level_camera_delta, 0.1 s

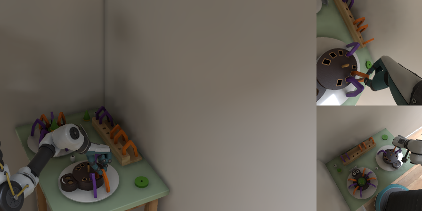R -135 1052 1178, 28 94 -21, 66 -3 75, 1, tips 15 35 124, 16 57 125, 7 45 63, -10 43 56, -22 42 51. Base. Camera 1156, 4 54 84, 100 -7 0

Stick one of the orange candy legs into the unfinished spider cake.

R500494500500500500507t500493500i500507500m500500501r500500501l501499501 B500500500
